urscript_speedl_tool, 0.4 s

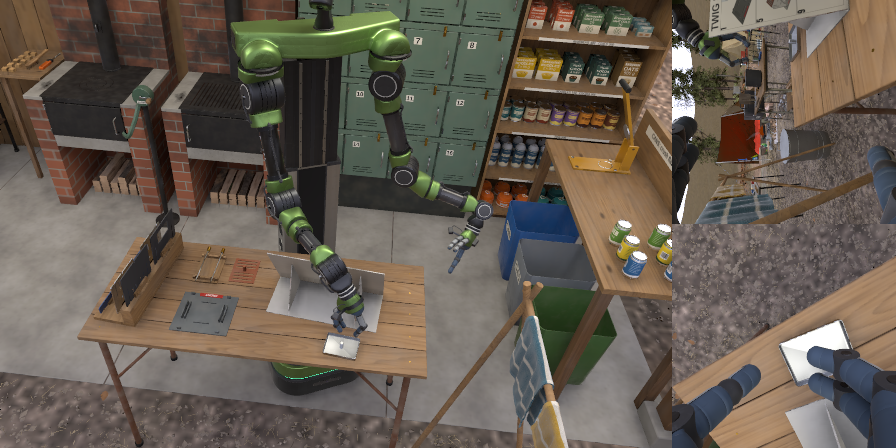R 102 1384 1136, 1 100 -9, -85 6 52, 36, tips 0 -27 146, 12 26 146, -12 26 146. L 508 1406 1512, -60 24 -77, 15 97 19, 126, tips 0 75 145, 12 -74 147, -12 -74 147. Base. Camera 1565, 3 64 77, 100 -4 0

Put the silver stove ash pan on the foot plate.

speedl(in_tool([-0.087, 0.061, 0.166, -0.24, -0.09, -0.11]), a=5) # right
rq_move(183) # right
set_thumb([0.000, 0.000, 0.000]) # right
set_index([0.000, 0.000, 0.000]) # right
set_middle([0.000, 0.000, 0.000]) # right
speedl(in_tool([0.000, 0.000, 0.000, 0.00, 0.00, 0.00]), a=5) # left
rq_move(0) # left
set_thumb([0.000, 0.000, 0.000]) # left
set_index([0.000, 0.000, 0.000]) # left
set_middle([0.000, 0.000, 0.000]) # left
set_base([0.000, 0.000, 0.000])
